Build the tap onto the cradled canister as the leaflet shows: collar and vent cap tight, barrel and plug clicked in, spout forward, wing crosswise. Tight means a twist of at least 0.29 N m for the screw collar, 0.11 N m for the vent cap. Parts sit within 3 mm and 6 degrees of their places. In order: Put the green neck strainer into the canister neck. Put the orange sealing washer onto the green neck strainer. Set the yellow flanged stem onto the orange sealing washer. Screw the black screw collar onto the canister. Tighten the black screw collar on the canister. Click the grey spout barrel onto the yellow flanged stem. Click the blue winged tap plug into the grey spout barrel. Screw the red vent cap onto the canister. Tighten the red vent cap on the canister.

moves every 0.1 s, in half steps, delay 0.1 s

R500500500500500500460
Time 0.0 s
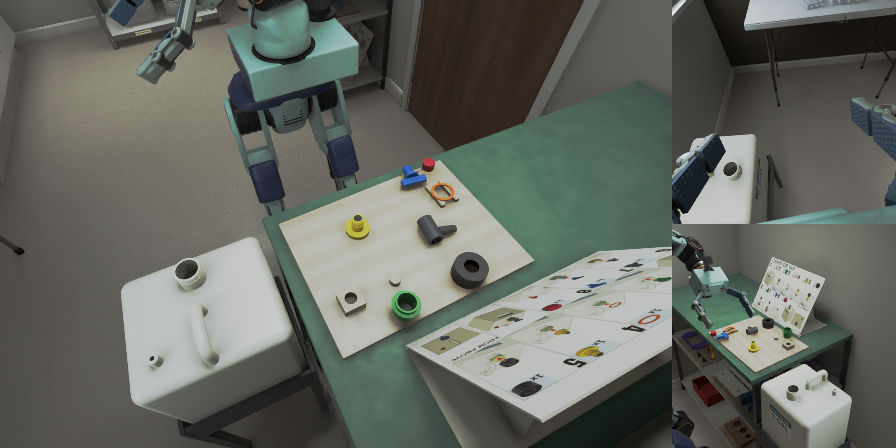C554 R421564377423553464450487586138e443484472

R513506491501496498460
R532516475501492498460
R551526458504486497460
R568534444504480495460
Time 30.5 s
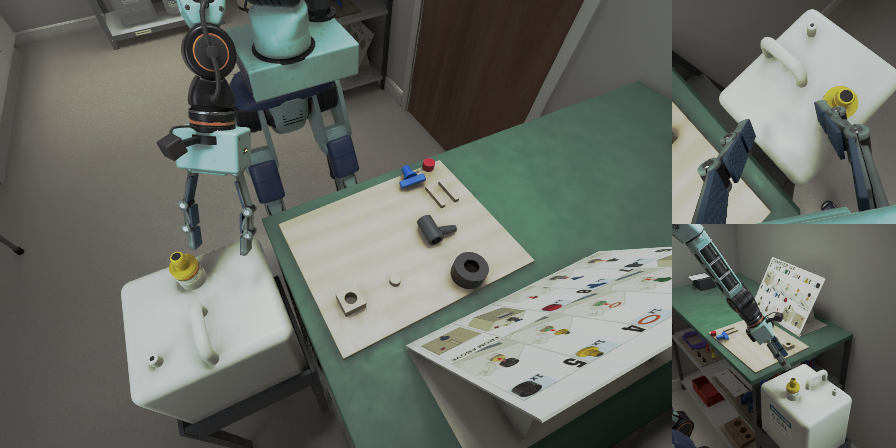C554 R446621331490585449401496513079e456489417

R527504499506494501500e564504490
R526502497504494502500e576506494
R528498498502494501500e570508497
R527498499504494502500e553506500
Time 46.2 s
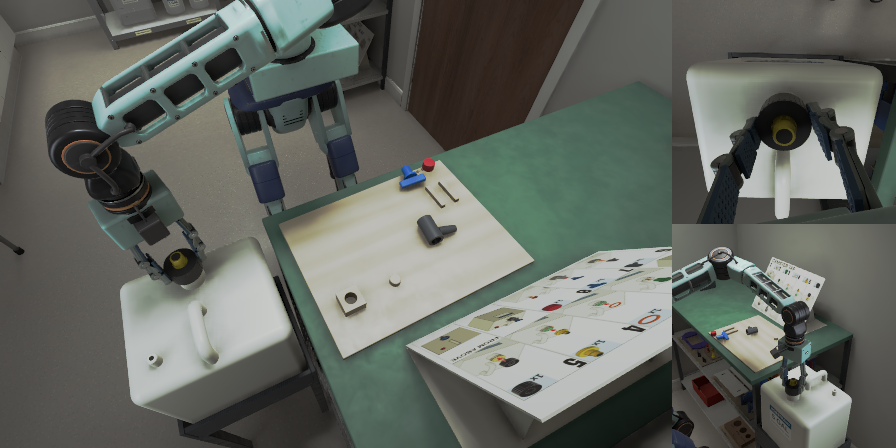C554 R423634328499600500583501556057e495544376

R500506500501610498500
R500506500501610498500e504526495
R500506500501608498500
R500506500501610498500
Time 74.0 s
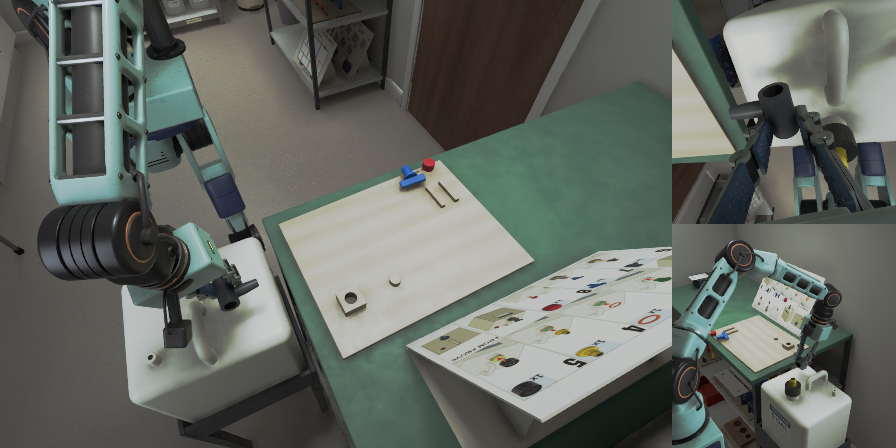C554 R445628314506594532415522452029e435523370

R469480523504440427500
R471482524498442424500
R471486524492444423500
R469490523485448420500
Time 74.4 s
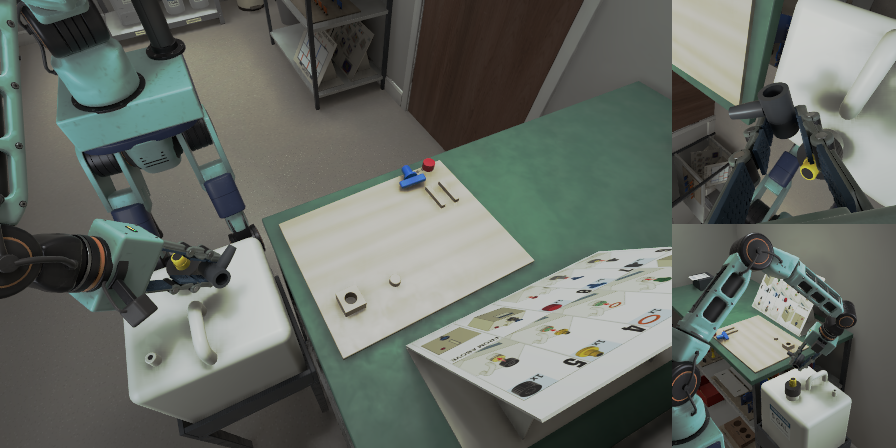C554 R439624319539582542466555424029e416514361

R469492523478454419500
R469496523472458418500
R469498523468464418500e426536445
R470500521467470420500
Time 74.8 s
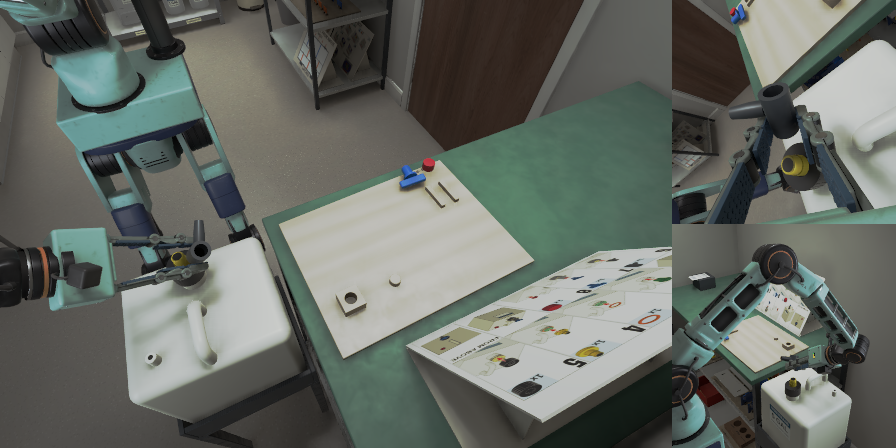C554 R433622325567558547526541413029e398515350

R474502519469474430500
R481500513475482449500
R489500508484490468500
R496500505493494486500
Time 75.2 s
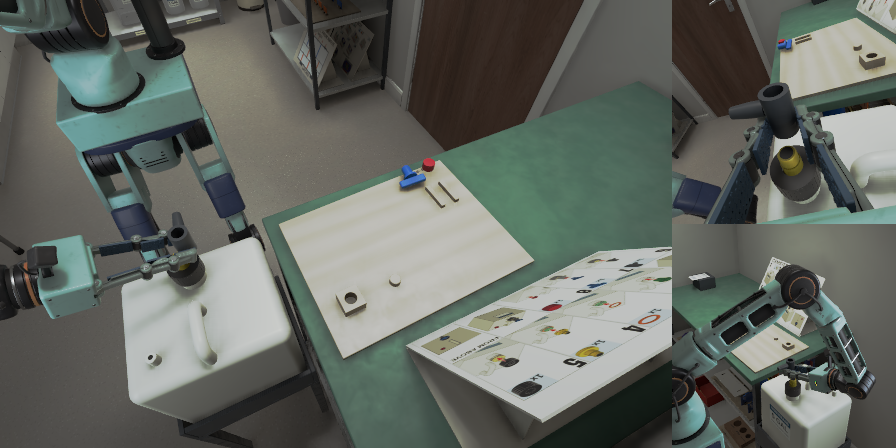C554 R428622328580533549551504414029e384525340

hold
R500500500500500500500
hold
R498500499
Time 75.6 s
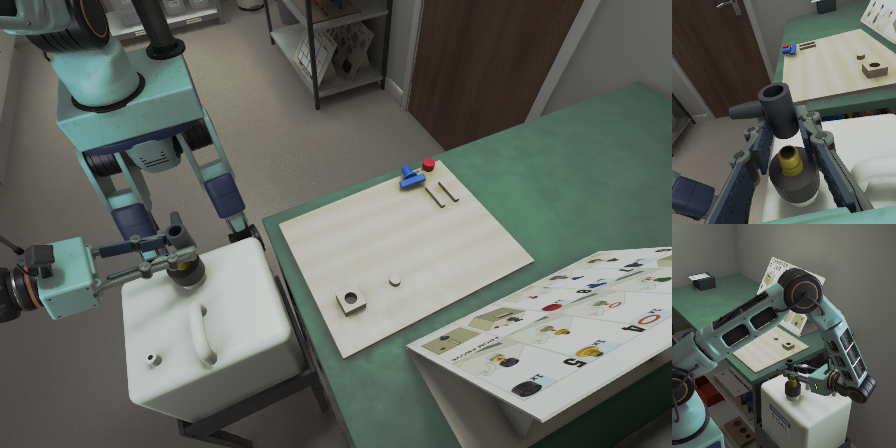C554 R427623329581531550553500415029e382527339

R488502497
R478506494
R476506491498500499500
R480506491
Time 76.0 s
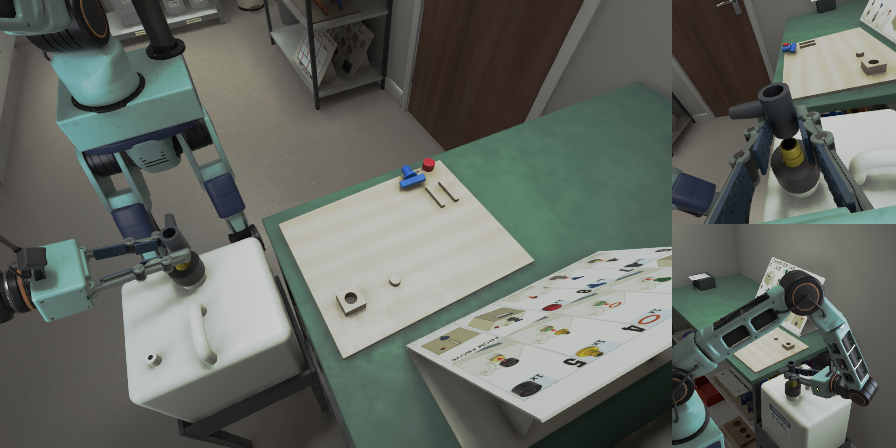C554 R424623328581531550552500415029e381527338

R488508497
R496510500
R498508499
R501508498
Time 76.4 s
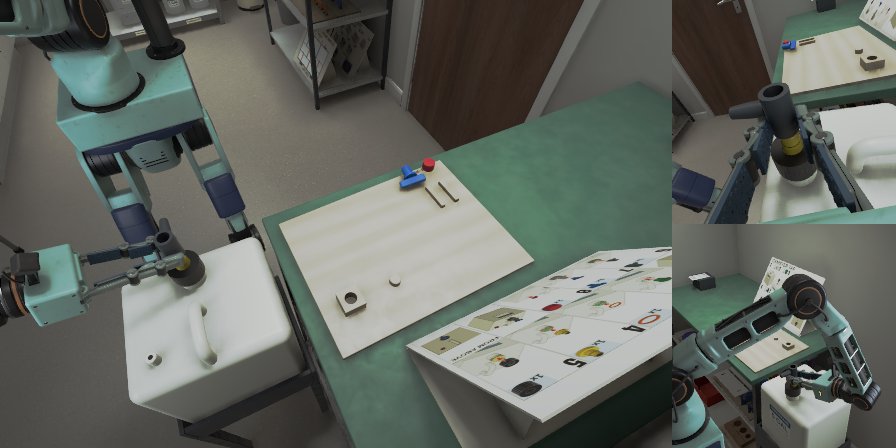C554 R422625327581531550553499415029e379529337

R500508500
R500510500
R500510500
R500510500
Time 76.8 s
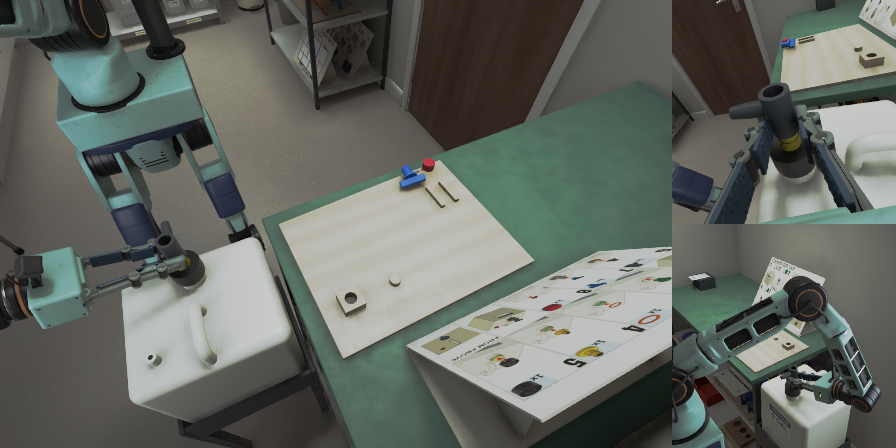C554 R422627327581531550552499415029e379530337

hold
hold
hold
hold
R499510502
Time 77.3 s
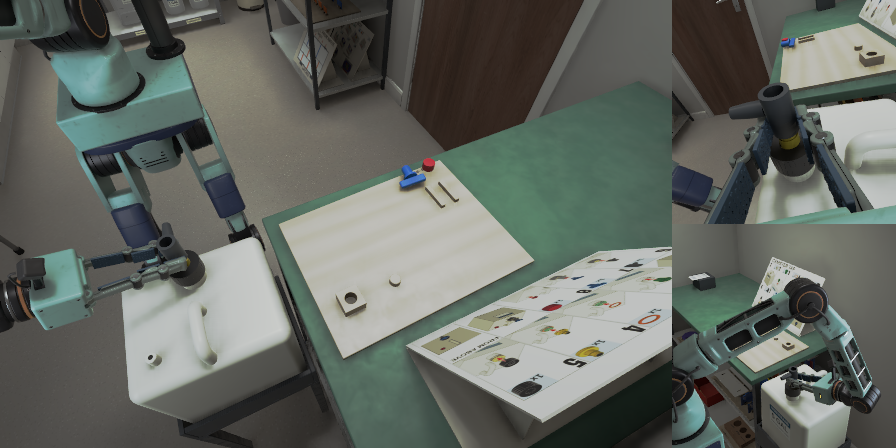C554 R422628327581531550553499415029e379531336

R499516502
R497518501
R497520501
R499522502
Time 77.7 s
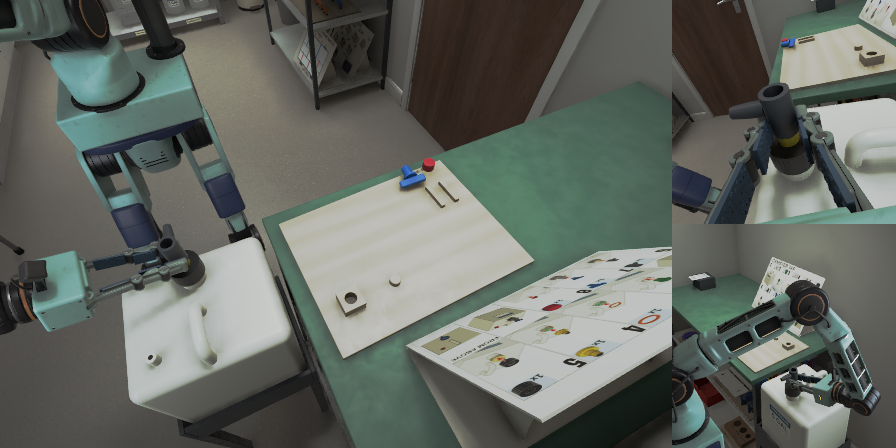C554 R422629327581530550552499415029e378533336

R499518502
R499518502
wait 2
R499512502
R499506502
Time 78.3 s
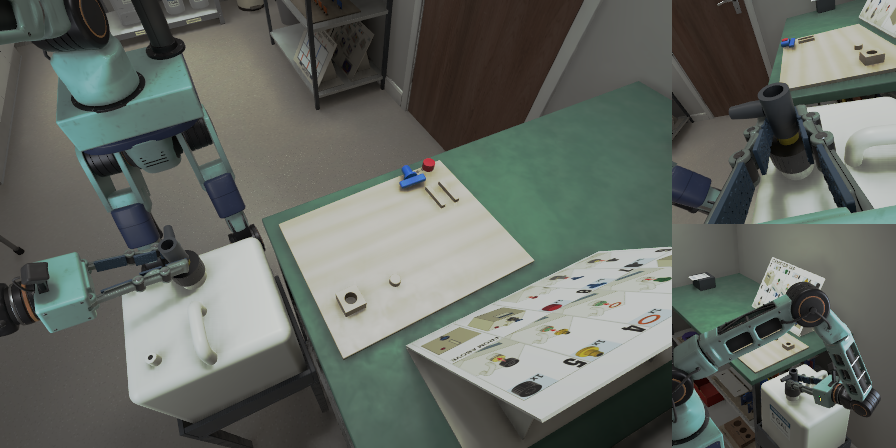C554 R422630327581529550552499415029e378534335

R499500502
R499498502
R497496501
hold
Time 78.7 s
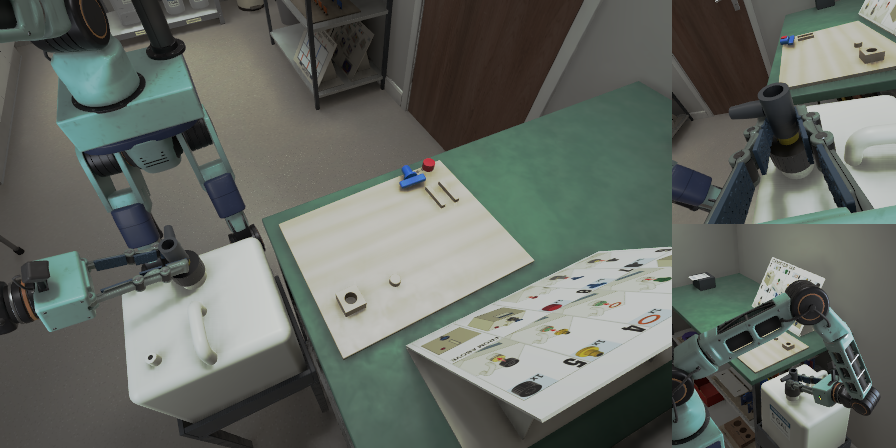C554 R422629327581531550552499415029e379533336

hold
R500498500
R500500500500500500520
hold
hold
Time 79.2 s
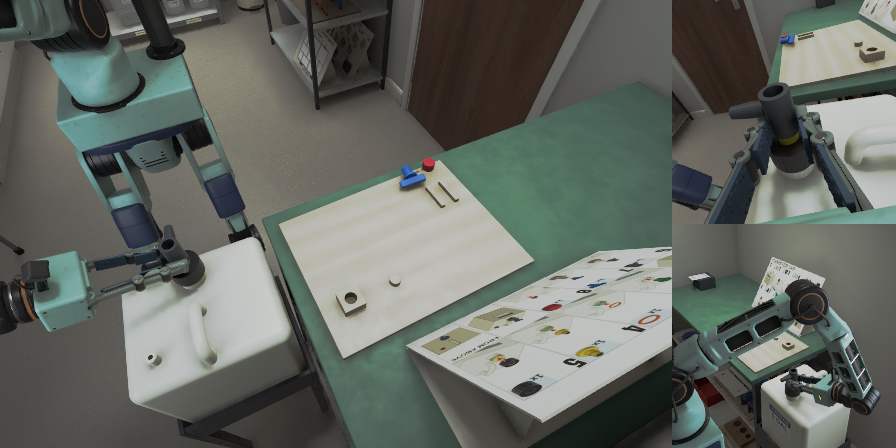C554 R422629327581532550552500415030e379532336

hold
hold
hold
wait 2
R481500489
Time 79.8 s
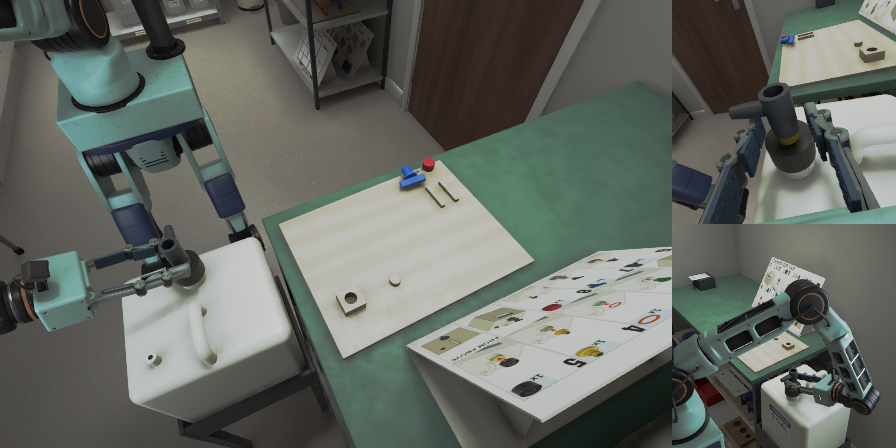C554 R422629327581532550552499415050e379532336

R462496478
R455474472e459494503
R463448476e448474513
R477424487e459452525
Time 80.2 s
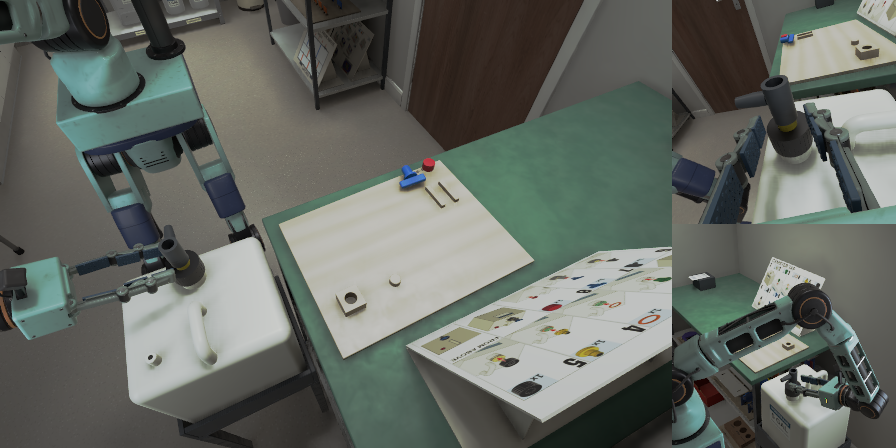C554 R416627323581532550552500415050e374533336

R494414495
R500426500
R500446500
R500474500
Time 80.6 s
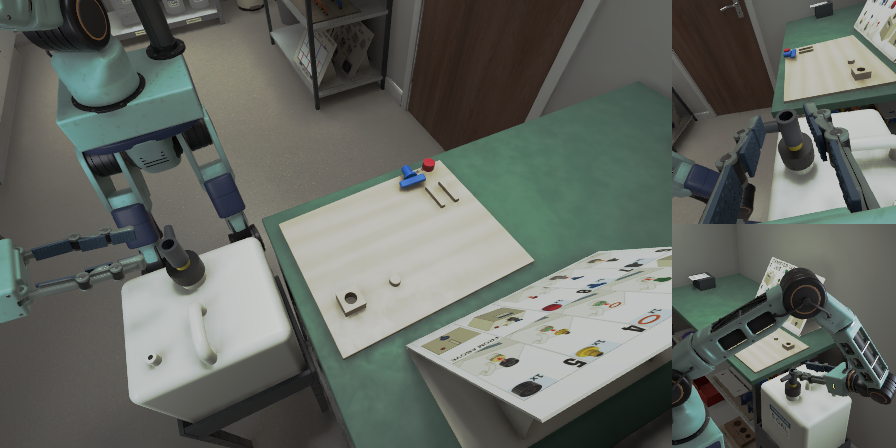C554 R413610321581532549552499415050e369521342

hold
hold
R500500500
hold
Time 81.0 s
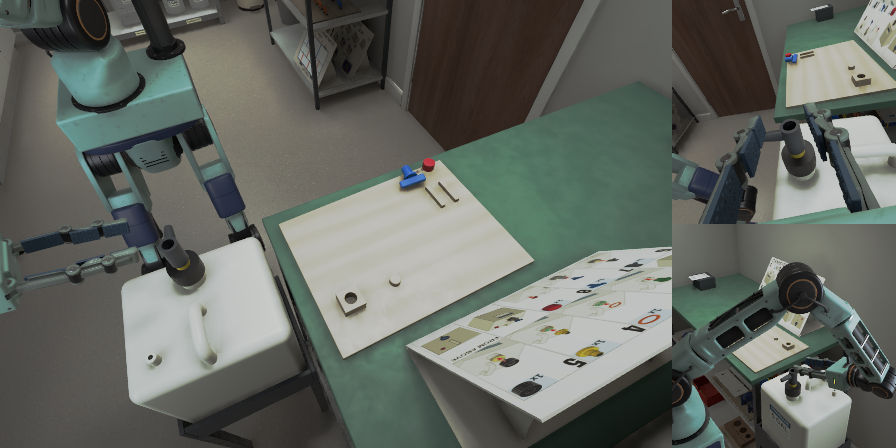C554 R413607321581532550552500415050e369519343

B500502500
B500506500
B500510500
B500513500
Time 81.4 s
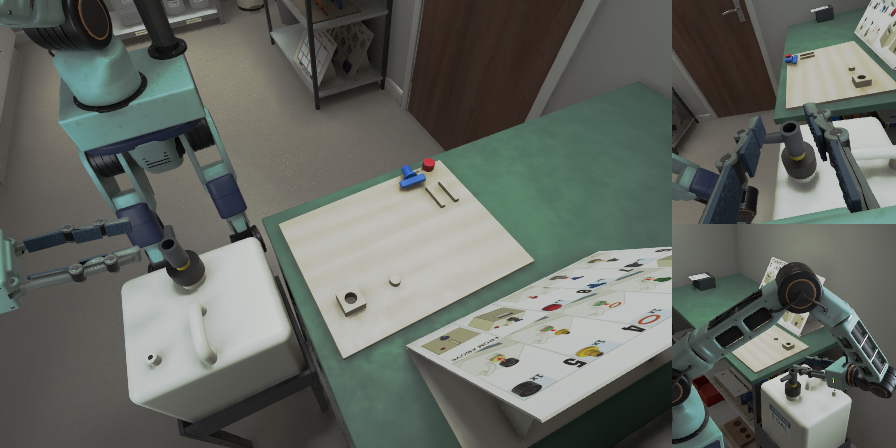C554 R414607322581532550552499415050e370519344

B500516500
B500520500
B500524500
B500527500
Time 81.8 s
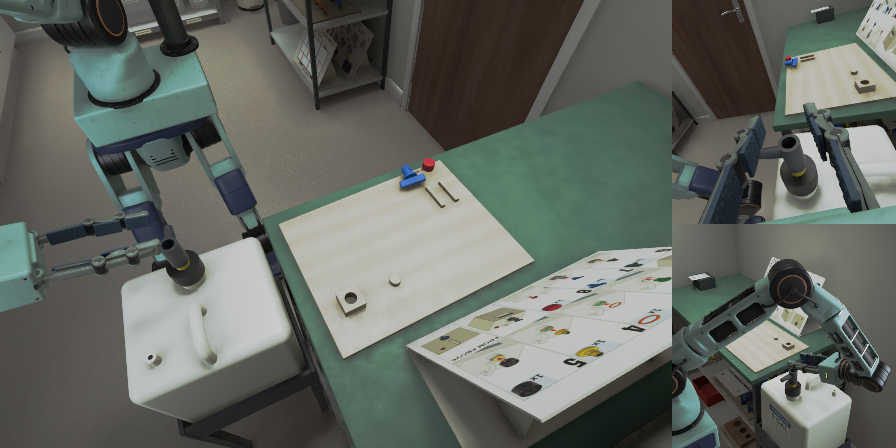C554 R421607325581532550552499415050e376519346

B500529500
B500531500
B500533500
B500535501
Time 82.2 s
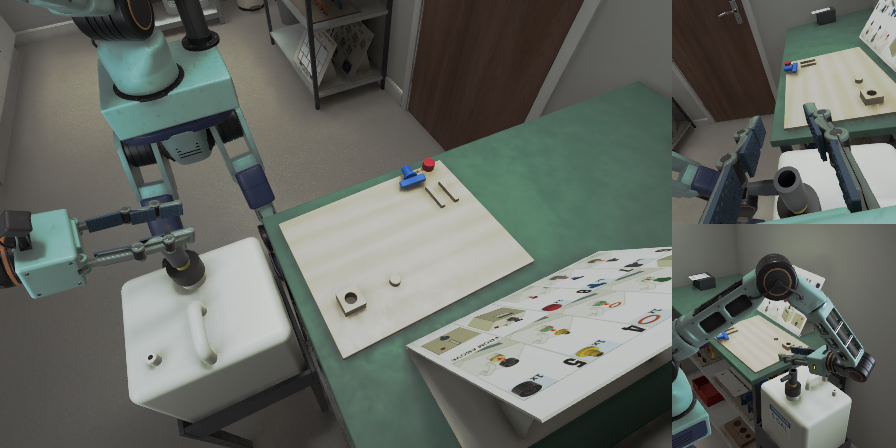C554 R433607330581532550552499415050e388519352

B500536501
B500538500
B500538500
B500537500
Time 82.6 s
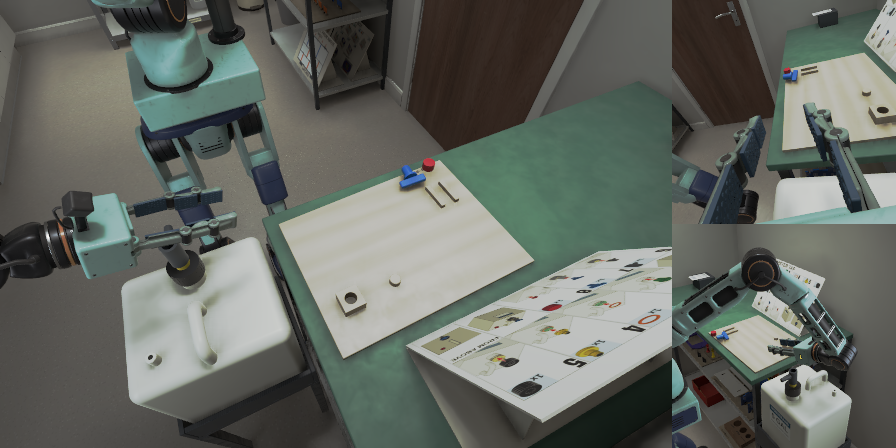C554 R449607337581532550553499415050e403519358

B500538500
B500538500
B499536500
B499534500
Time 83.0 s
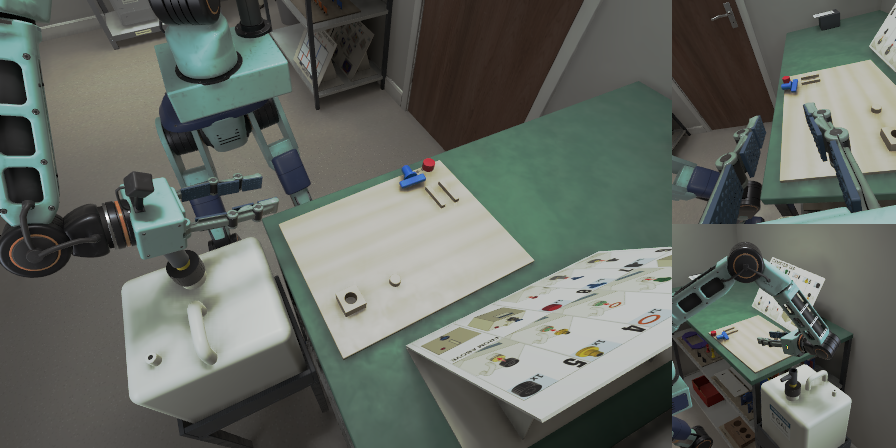C554 R464607343581532550553499415050e418519365

B500533500
B500531500
B500528500
B500525500
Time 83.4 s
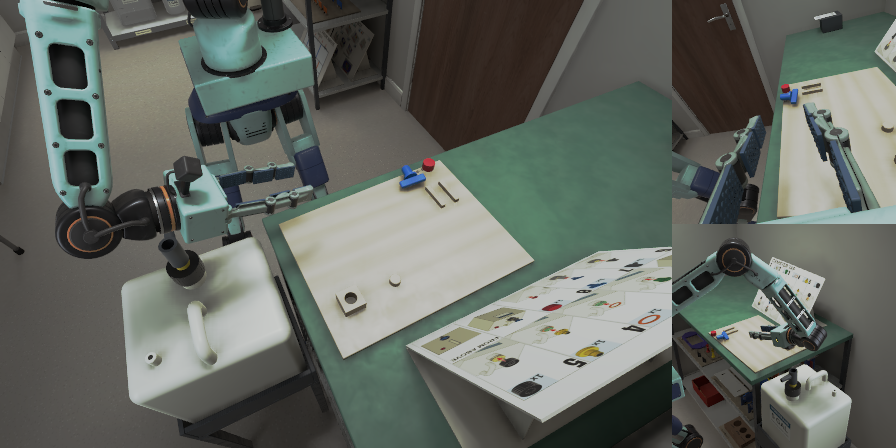C554 R477607349581532550553500415050e431519371

B500523500
B500519500
B500515500
B500512500
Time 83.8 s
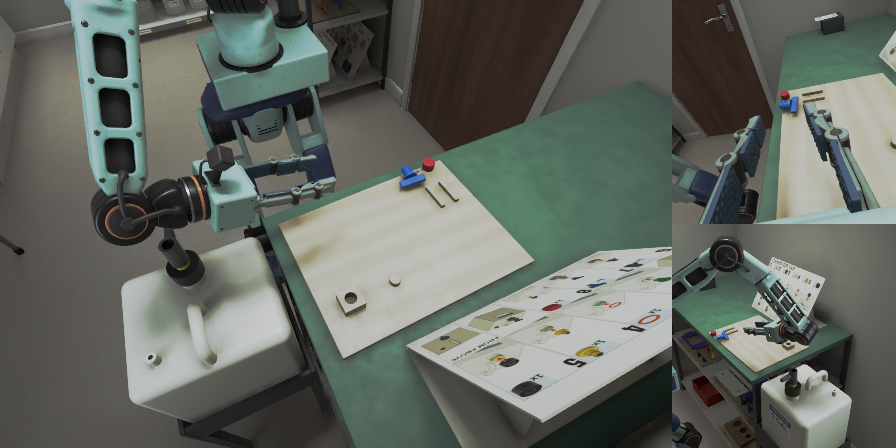C554 R485607353581532550553499415050e441519375

B500508501
B500504501
hold
hold
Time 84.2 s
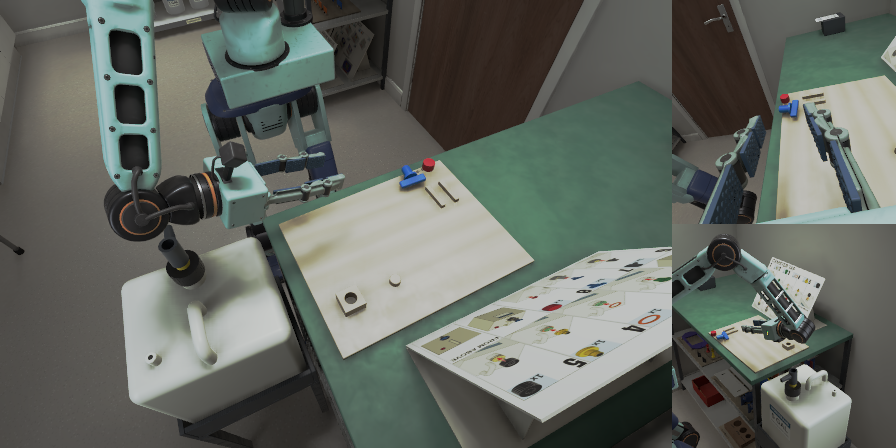C554 R488607354581532550553499415050e444519376

hold
hold
R512506503509502513530
R524512509519504531500
R542522515531508552500
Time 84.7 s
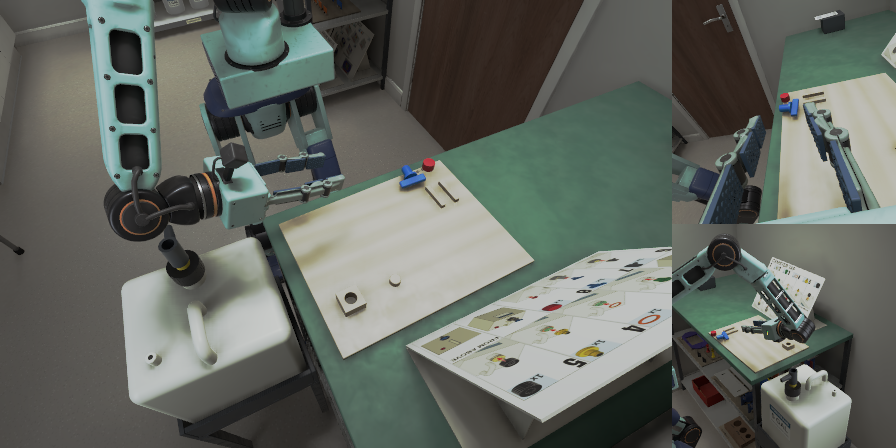C554 R489608354580533550552504415051e445519376

R555528519540512570500
R565532522544516580500
R569534523545520587500
R570536524543524593500
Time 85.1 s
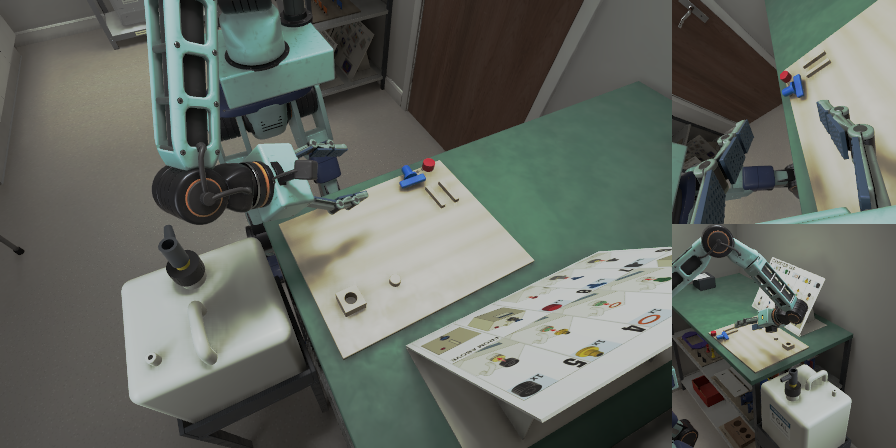C554 R500613358563553557531549419080e462515381

R570536526534528591500
R570536526525534593500
R570536526517538596500
R570534524509540595500
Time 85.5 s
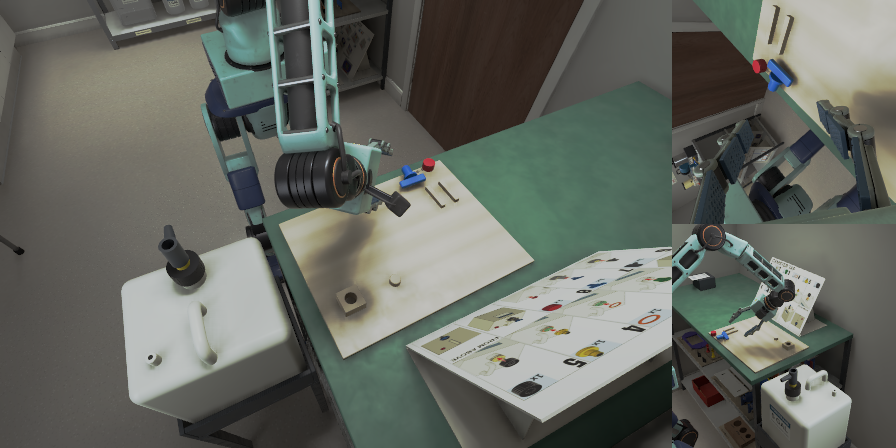C554 R515621364532570564469571437080e486517387

R569534523502542594500
R564534523497540587500
R558530523494536579500
R542522515494528559500
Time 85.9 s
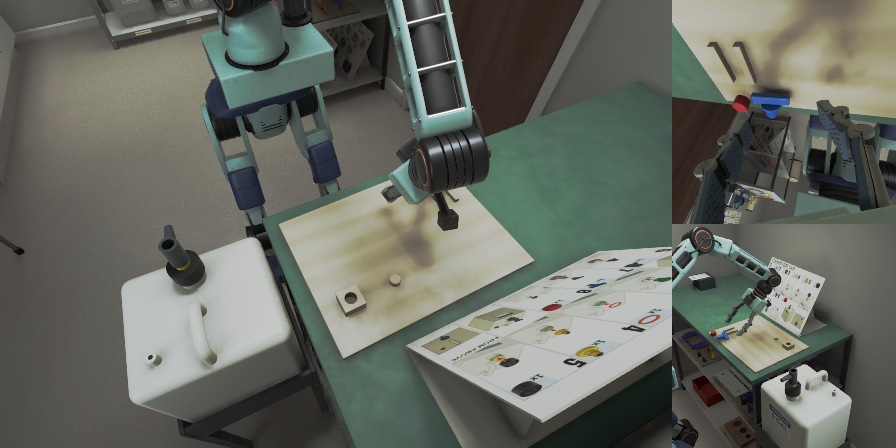C554 R530629368497578562415531458080e508528396

R526514510496518538500
R511506505499508517500
R504502502500504504500
R500500500
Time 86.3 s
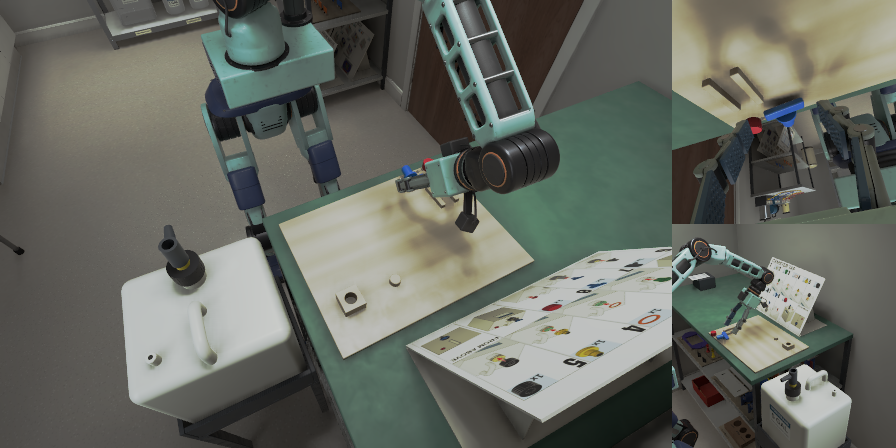C554 R537632371481577561405500470080e517539399

hold
R498500499501500498485
R496496494508502493500
R494494489514502484500
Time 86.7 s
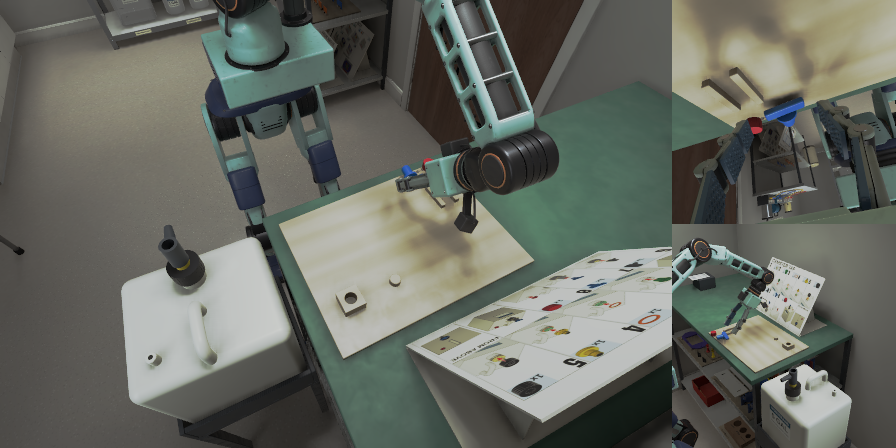C554 R537632371481576562404500471079e517539399

R491494487517504482500
R492494489517504483500
R496496494510502489500
hold
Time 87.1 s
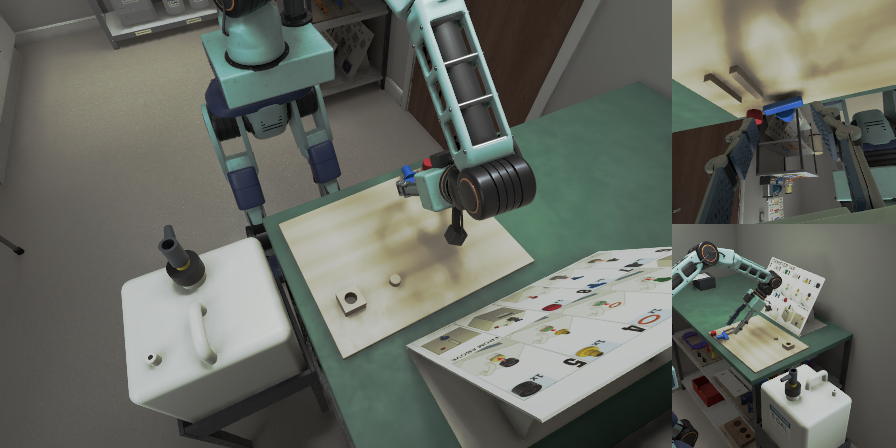C554 R535631368492571570405515474065e512541392

hold
R500500500
R499502502
R499516517499498502500
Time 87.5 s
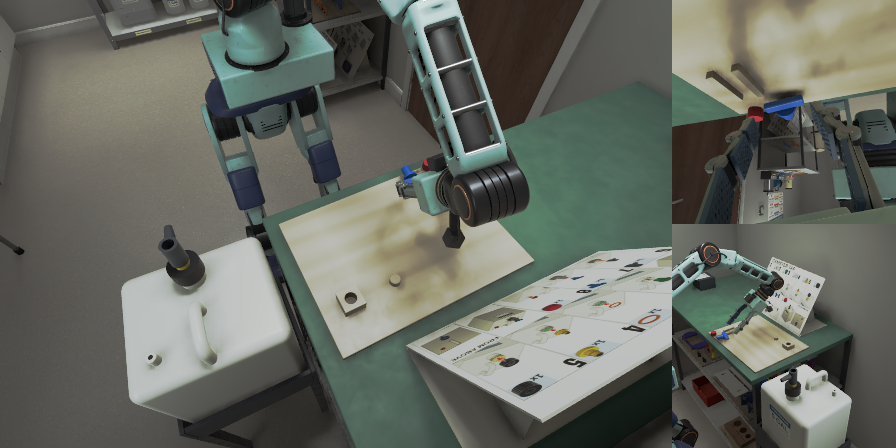C554 R535630368493570571405517475065e511542391

R499532535498494504500
R498536541
R496534536
R497524521
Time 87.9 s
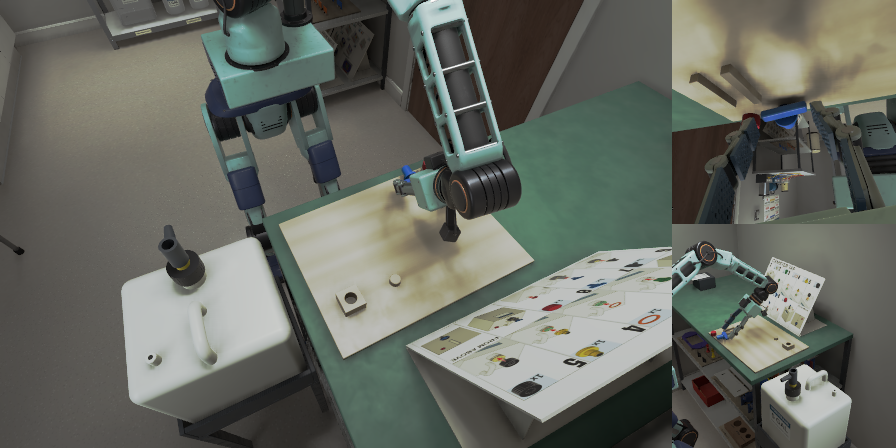C554 R535637375490570571405515472065e514541394

R499516506
hold
hold
R502504501
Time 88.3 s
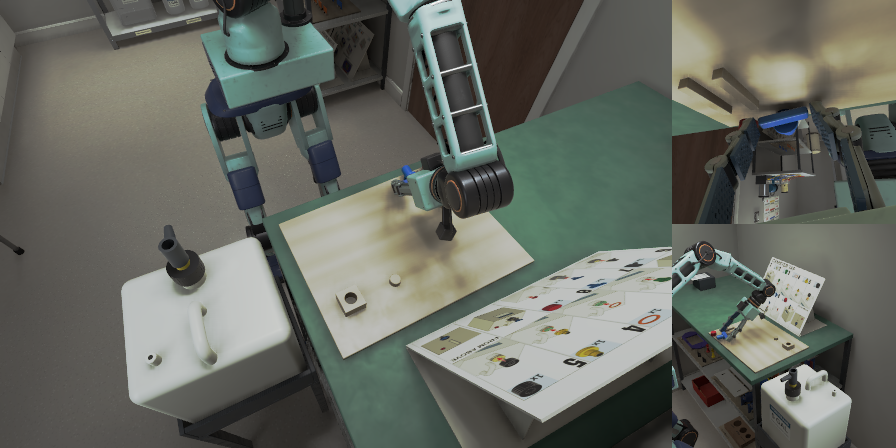C554 R534639377490570571405515472065e515541395

R502502501500500500460
R500502500501500498460
R500502500499500497460
R502502501499500497460
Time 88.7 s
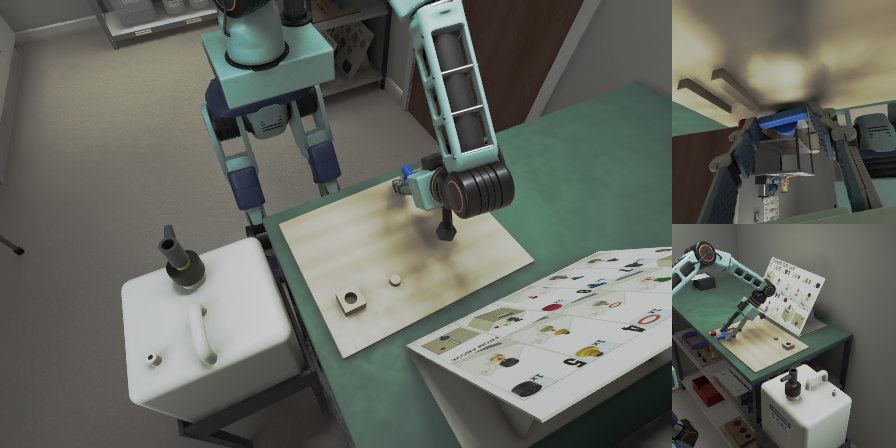C554 R534639377490570571405515472056e515541395

R504502502500500500490
R502502501500500500490
R502502501501500498490
hold
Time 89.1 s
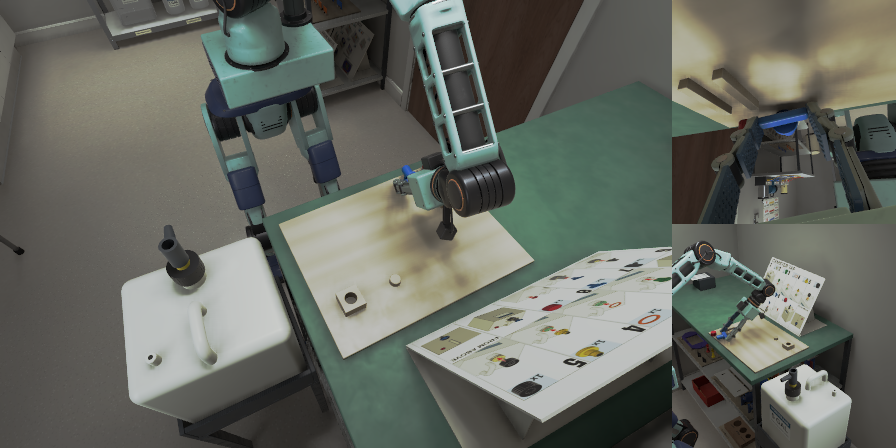C554 R534639377489570570405514471055e515541396

hold
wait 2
R500476500
R495448497496500498500
R471430486486500496500
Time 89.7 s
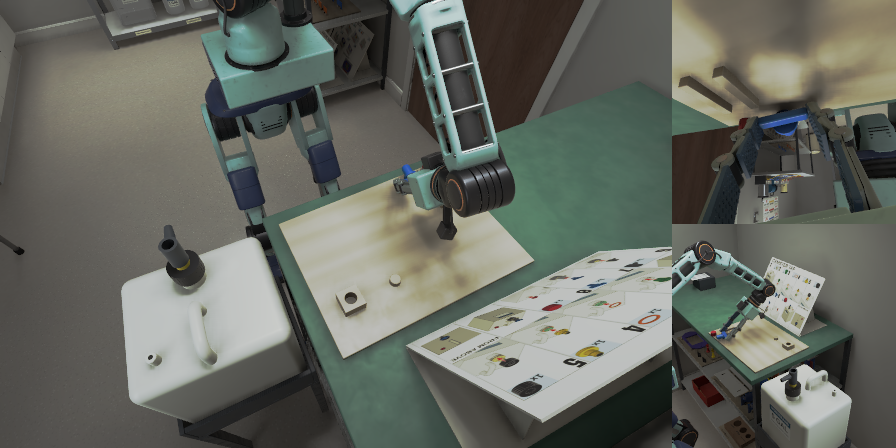C554 R534637377490570571405515472055e515540396

R448428475477500493500
R428432464468500492500
R420442463467500491500e458406551
R418448459465500490500
